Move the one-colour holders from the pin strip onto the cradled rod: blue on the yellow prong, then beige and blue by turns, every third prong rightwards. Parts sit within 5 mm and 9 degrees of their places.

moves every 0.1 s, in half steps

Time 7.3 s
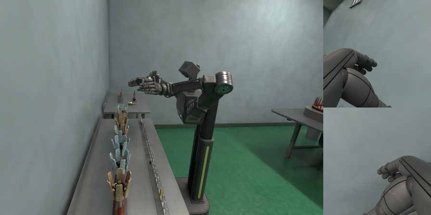C518 R460557548470530409405490528080t513490603i518589604m503590605r489590602l476588586e487560654 L478544458405515473481540589081t513510603i518411604m503410605r489410602l476412586e584533470

R502498502 L502498502
R502494502 L502494502
R502486502e500488500 L502484502e498486500
R504470503e500472500 L504470503e498472500
R504454503e500456500 L504454503e498456500
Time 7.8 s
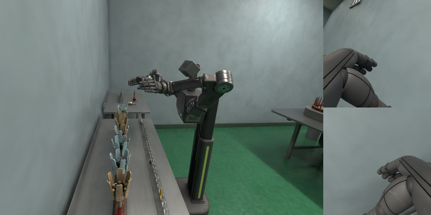C518 R459554548470530409405490528080t513490603i518589604m503590605r489590602l476588586e487559654 L477541458405515473481541589081t513510603i518411604m503410605r489410602l476412586e584531470

R504440503e500448500 L504442503e500448502
R504436503e500444500 L504436503e500446502
R502440502e500446500 L504438503e500446502
R502444502e500448500 L502444502e498446500
R502448502e500448500 L502446502e498446500
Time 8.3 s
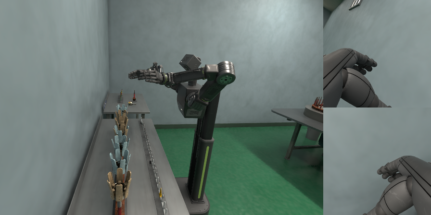C518 R460542548470530409405490528080t513490603i518589604m503590605r489590602l476588586e487547654 L478529458405515473481540589081t513510603i518411604m503410605r489410602l476412586e584520471

R502446502e500448500 L502446502e498446500
R502448502e500448500 L504446503e498446500
R502444502e500448500 L504444503e498446500
R504446503e500448500 L504446503e498446500
R504446503e500450500 L502446502e496448499
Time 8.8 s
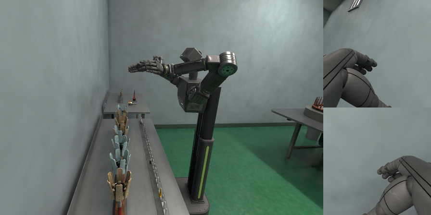C518 R460531548470530409405490528080t513490603i518589604m503590605r489590602l476588586e487536654 L478518458405515473481540589081t513510603i518411604m503410605r489410602l476412586e585508471

R504448503e500450500 L502448502e496448499
R502450502e500450500 L502448502e496448497
R502454502e498452502 L504454503e496448497
R502464502e498458502 L504464503e495452495
R504478503 L504478503
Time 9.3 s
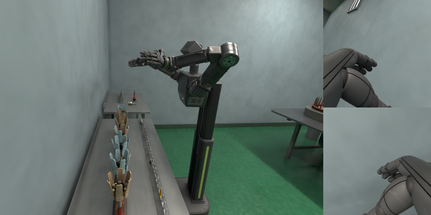C518 R460521548470530409405490528080t513490603i518589604m503590605r489590602l476588586e487525654 L478508458405515473481541589081t513510603i518411604m503410605r489410602l476412586e584498471

hold
hold
L502496502
R502496502
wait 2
B500502500
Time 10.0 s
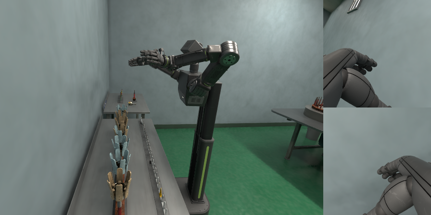C518 R460521548470530409405490528080t513490603i518589604m503590605r489590602l476588586e487524654 L478508458405515473481540589081t513510603i518411604m503410605r489410602l476412586e584496470

B499508501
B497515501
B496522502
R507498491 B495528502
B494534503
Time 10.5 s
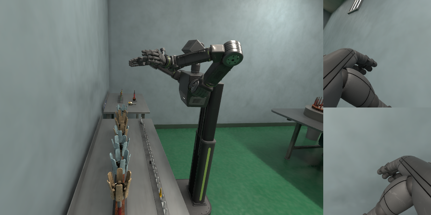C518 R462521541471530409404490528080t513490603i518589604m503590605r489590602l476588586e489524646 L480507450405515472480541589081t513510603i518411604m503410605r489410602l476412586e587496463

B492540503
B491545504
B491550505
B490555505
B489559505
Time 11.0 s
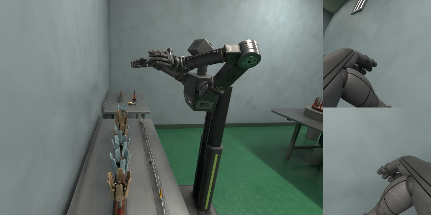C518 R470521516472530409404490526080t513490603i518589604m503590605r489590602l476588586e495524622 L489507426406515471479541589081t513510603i518411604m503410605r489410602l476412586e596496440

B489562505
B488565506
B488567506
B487568506
B488569506
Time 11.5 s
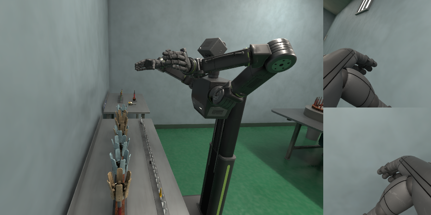C518 R481521481474530408404490525080t513490603i518589604m503590605r489590602l476588586e504524588 L503508391406515469477540589081t513510603i518411604m503410605r489410602l476412586e608496408

B487569506
B487568506
B487566505
B488564505
B489561505
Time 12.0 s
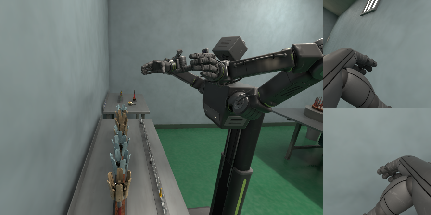C518 R494521445475530408403490523080t513490603i518589604m503590605r489590602l476588586e515524553 L517508356407515467475540588081t513510603i518411604m503410605r489410602l476412586e622496375

B490558505
B490554505
B491549504
B492544504
B493539503
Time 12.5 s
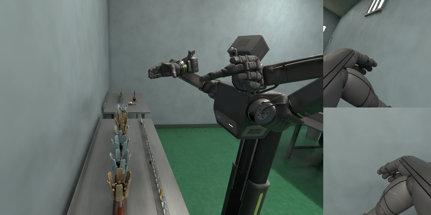C518 R504521418477530407403490521080t513490603i518589604m503590605r489590602l476588586e523524526 L528508329407515466474540588081t513510603i518411604m503410605r489410602l476412586e633496350

B494533503
B495526502
B497519502
B498513501
hold
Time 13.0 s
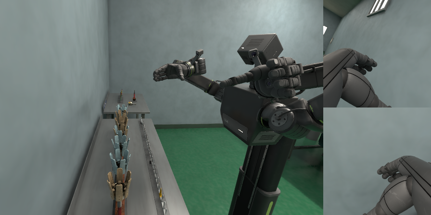C518 R509521405478530407403490520080t513490603i518589604m503590605r489590602l476588586e527524514 L534508317408515465473540588081t513510603i518411604m503410605r489410602l476412586e639496339

hold
hold
hold
hold
hold
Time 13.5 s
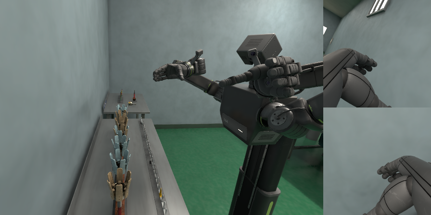C518 R508521406478530407403490520080t513490603i518589604m503590605r489590602l476588586e527524513 L534507317408515465473541587081t513510603i518411604m503410605r489410602l476412586e639496338

Ri500501500
Rt500495498i500506497m500503498r500501500
Rt499488494i500513493m500510495r500506497l500503498
Rt500483490i500517490m500515491r500510494l499508494
Rt499485489i500514490m500514490r500517489l498514488
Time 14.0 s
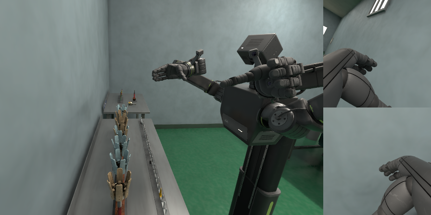C518 R509521405478530407403490520080t512479598i518598600m503599600r489595599l476591584e527524513 L534508317408515465473540587081t513510603i518411604m503410605r489410602l476412586e639496338

Rt500490491i500512490m500509492r500512491l498514486
Ri500506493m500507494
Ri500504495r500505495
Rt501499499i500502498
Rl499503497
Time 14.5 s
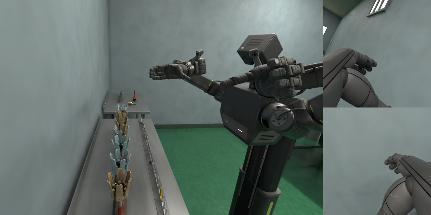C518 R509521405478530407403490520080t512469589i518610590m503610591r489610588l475603573e527524513 L534508317408515465473540587081t513510603i518411604m503410605r489410602l476412586e639496338

R502502500
R501508496498498502500e492516497
R498514488498496502500e484532488
R495522479495492503500e478548481
R494530473493492505500e473564474
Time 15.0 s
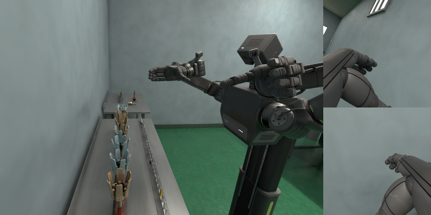C518 R508523403479529407402490518080t513469589i518610589m503610591r489611588l474605570e525528512 L534507317408515465473540587081t513510603i518411604m503410605r489410602l476412586e639496338

R492540469491490505500e472582470
R491546466487492506500e470606466
R489552466485492506500e475626462
R488560468481496505500e483644461
R485566474479500505500e498656457
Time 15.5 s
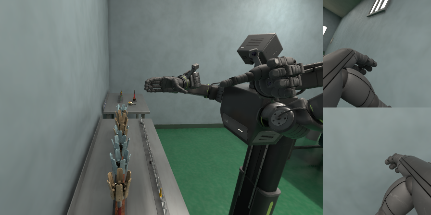C518 R506532396484520403402487513080t513469589i518610589m503610591r489611588l474605570e520549504 L534508317408515465473540588081t513510603i518411604m503410605r489410602l476412586e639496338

R482572481477504503500e514668458
R479578491477510503500e532674460
R475588505478518501500e554682463
R473598516478526499500e576682464
R472608530482532498500e599678467
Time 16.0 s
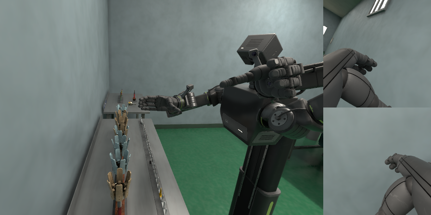C518 R500549394476505403403488523080t513469589i518610589m503610591r489611588l474605570e527585496 L534508317408515465473540588081t513510603i518411604m503410605r489410602l476412586e639496338

R472620545487540494500e621668470
R474630559493546491500e637652473
R476642571498550486500e651632477
R478656584503554480500e658612480
R485666595507556477500e662592480
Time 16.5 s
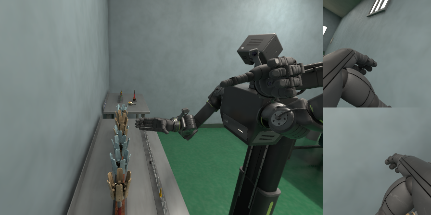C518 R494576406447503415415496553080t513469589i518610589m503610591r489611588l474605570e555616491 L534508317408515465473540588081t513510603i518411604m503410605r489410602l476412586e639496338

R496670600512556473500e660572482
R512664601514552472500e652552483
R525652596518548472500e639534485
R534636588519542476500e623520487
R540616578519534478500e607510489
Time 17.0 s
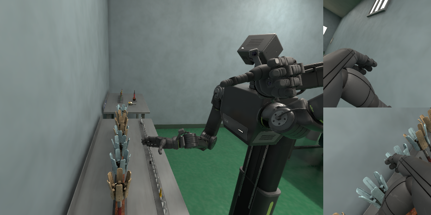C518 R495611427423524440439503579080t513469589i518610590m503610591r489611587l474605570e586627489 L534508317408515465473540587081t513510603i518411604m503410605r489410602l476412586e639496338

R538594564517528482500e586504490
R534570549514520486500e566502491
R524546534509514491500e541500494
R513524520e523500497
hold
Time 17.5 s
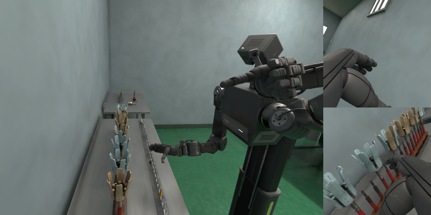C518 R501626437419536454451500587080t513469589i518610590m503610591r489611588l474605570e599628488 L534508317408515465473540588081t513510603i518411604m503410605r489410602l476412586e639496338

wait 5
R503498505
hold
R503498505
hold
hold
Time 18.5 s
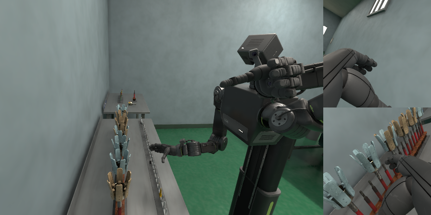C518 R501626437419536455452500587080t513469589i518610590m503610591r489611588l474605570e600628488 L534508317408515465473540587081t513510603i518411604m503410605r489410602l476412586e639496338

R476504499t500504503i500496503m500496503r500496503l501497503
R448510493t500509508i500490508m500491508r500491508l502493508e444500494
R415516486t500511509i500488509m500488509r500489509l502492509e410498492
R397522484t500509506i500489508m500489508r500489508l501492508e397492486
R387524482500500498500t500506503i500494503m500494503r500494504l501496504e399486472
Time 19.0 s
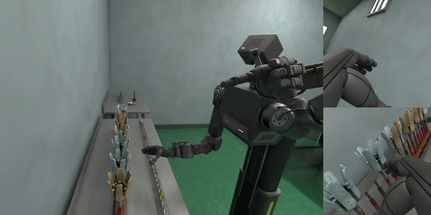C518 R489628435418536455452500587080t513479598i518599599m503599600r489600597l476597579e588628487 L534508317408515465473540587081t513510603i518411604m503410605r489410602l476412586e639496338

R386524478t500504502i500496502m500497502r500496502l500497503e405480460
R391526473500500498500t500501501e407474457
R401528468t500505502i500492504m500495502e402466466
R420526469t500497498i500500501m500499500e411464471
R439520473t500501500i500501500e426468482
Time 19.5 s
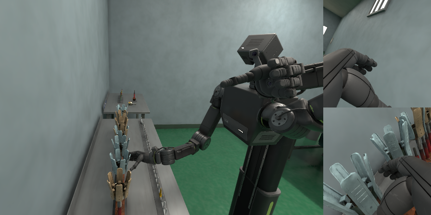C518 R467634429418537455452500588080t513484600i518592603m503593603r489596599l476594582e568622479 L534508317408515465473540587081t513510603i518411604m503410605r489410602l476412586e639496338

R464512485t500499499i500503498m500502499e455478488
Rt500501501
Ri500501499
hold
hold
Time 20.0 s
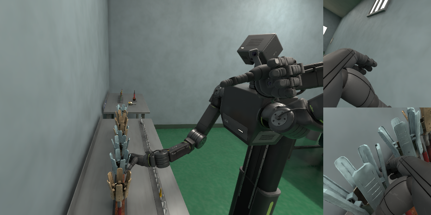C518 R462636427419537455452500588080t513483600i518595601m503595602r489596599l476594582e562619478 L534508317408515465473540587081t513510603i518411604m503410605r489410602l476412586e639496338

R498498500t500504502i500499501m500498502r500498501l500494504
R494498497t500509504i500494504m500492504r500492503l501490507
Rt500512504i500490505m500488503r500489503l501488507
Rt500512502i500487503m500488501r500490502
Rt500509501i500488501m500489500r500491501l500495502
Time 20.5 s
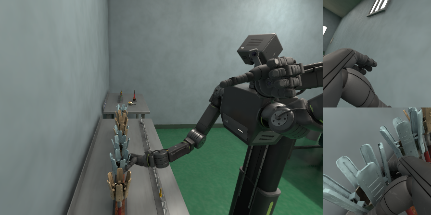C518 R461636426419537455452500588077t513495604i518585605m503584605r490585602l477582589e562619477 L534508317408515465473540587081t513510603i518411604m503410605r489410602l476412586e639496338

Rt500503500i500490500m500495500l500497501
Rt500489497i500502500m500494500r500494500l500498501
Rt500494499i500499500m500499500r500493500l500496502
Rt500512503i500487500m500492500r500496500l500497501
R502496502t501533503i500479499m500489499
